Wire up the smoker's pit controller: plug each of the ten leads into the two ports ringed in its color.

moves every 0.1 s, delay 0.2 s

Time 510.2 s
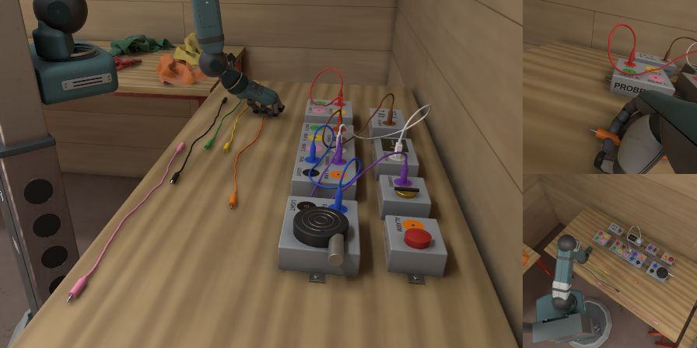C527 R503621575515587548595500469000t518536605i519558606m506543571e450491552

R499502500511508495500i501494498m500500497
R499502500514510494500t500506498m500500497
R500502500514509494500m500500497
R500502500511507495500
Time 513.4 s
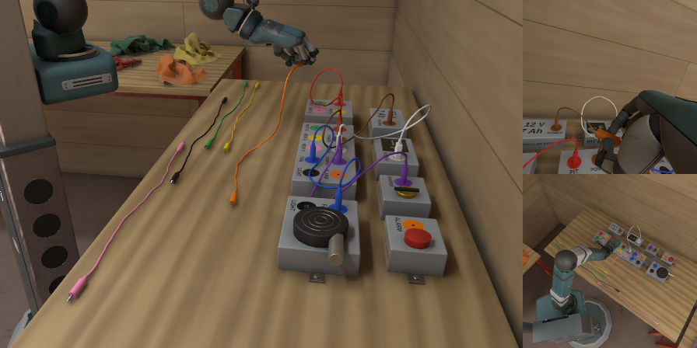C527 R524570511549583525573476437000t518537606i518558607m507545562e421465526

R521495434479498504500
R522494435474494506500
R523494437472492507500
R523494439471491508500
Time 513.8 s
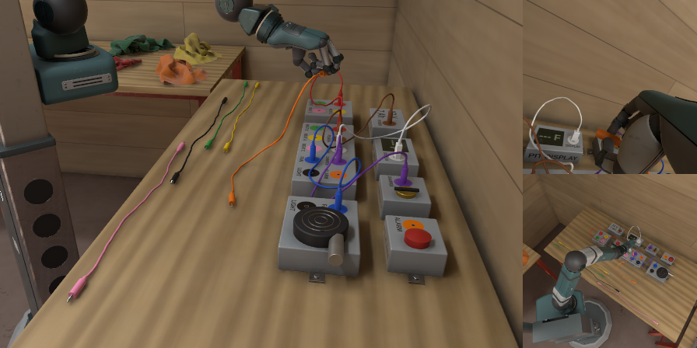C527 R533568483545589503575464445000t518537606i518558607m507545562e427469518

R523494441470490510500
R523494443470490510500
R523495445471490510500
R523496446471490511500
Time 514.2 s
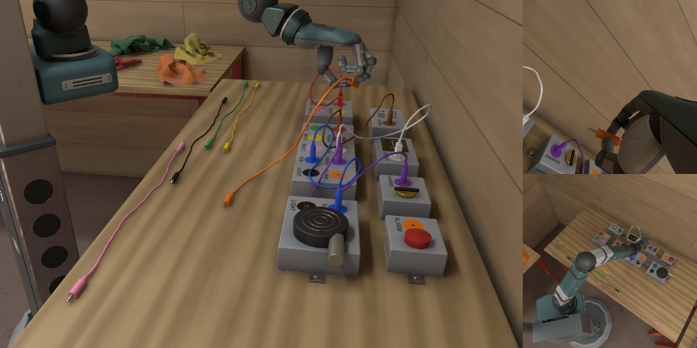C527 R542565457535589471586458473000t518537606i518558607m507545562e433476509

R523497447471490512500
R524499449472490512500
R524507450472490512500
R523519453474491512500
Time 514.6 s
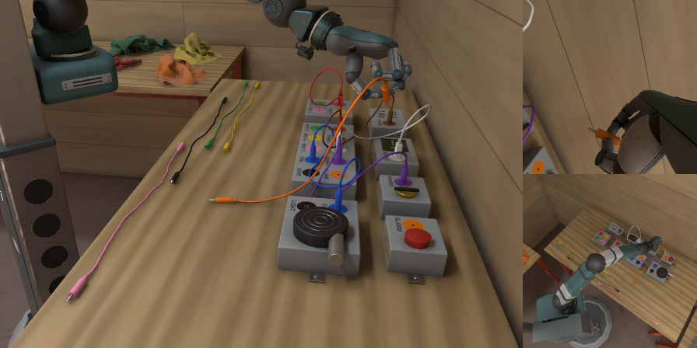C527 R552562434527576441595468502000t518537606i518558607m507545562e441486501

R517540464479493509500
R511557477486495506500
R508560487491497504500
R506554492494498502500t501507497i502492496
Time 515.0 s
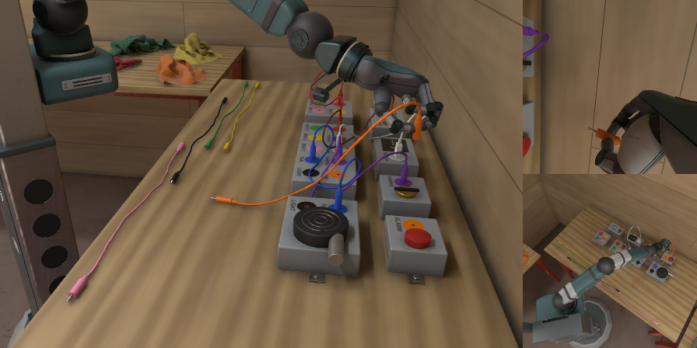C527 R559572416525558422597486521000t518537606i518558607m507545562e449504492

R503541495495498501500
R502528497497499501500t500506497i501494496
R501514499t500504499i500496498
Rt500503499i500497498
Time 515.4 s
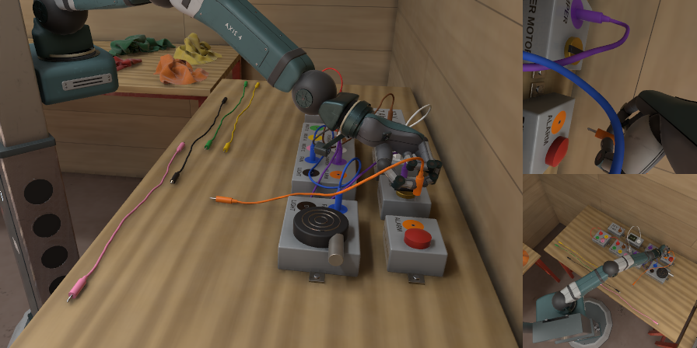C527 R562592412525552418597492525000t519537606i519558607m507545562e454522488

Rm500500501
hold
R500500500
R500501500499500500500
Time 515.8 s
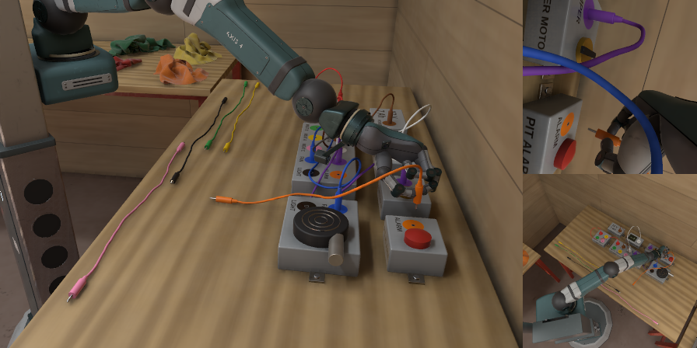C527 R562594412525552418597492525000t518536606i518558607m507545563e455525488

R500505500497499502500
R500510500495497503500
R501513500494497503500
R501513500495498503500
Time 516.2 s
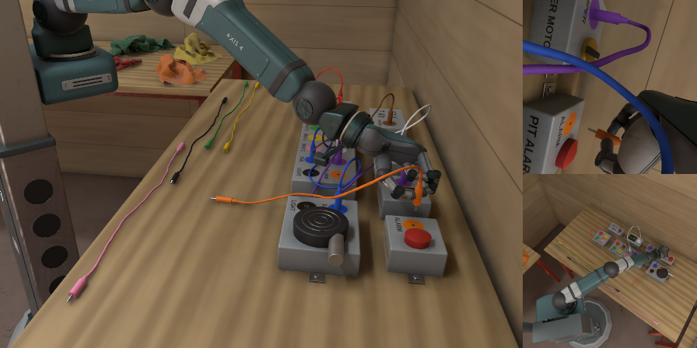C527 R562595411526550417596494526000t518536606i518558607m507545563e455526488

R500511501
R500507501
R500504500
R500504500500500500500
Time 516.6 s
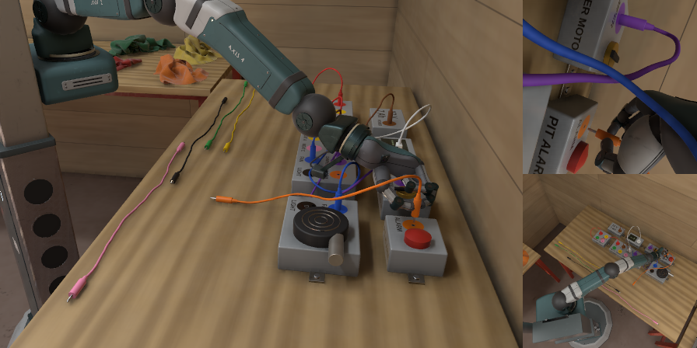C527 R562600411526546415596499529000t518536606i518558607m507545563e456530487

R500505500
R501505501
hold
hold
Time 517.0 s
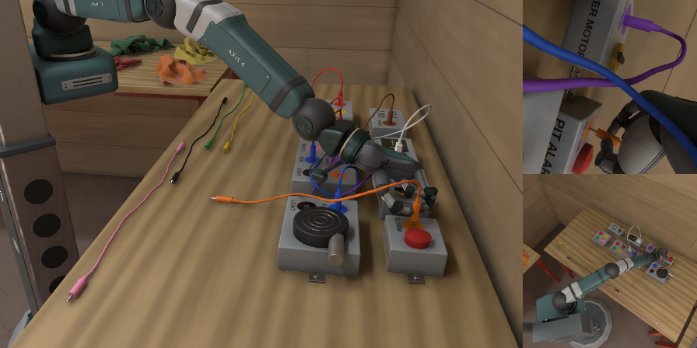C527 R562602411526546415596499529000t518536606i518558607m507545563e456532487

Rt501505497i501496498
Rt501506497i501495498
R500501500i501494497
Rt501508496i501492496
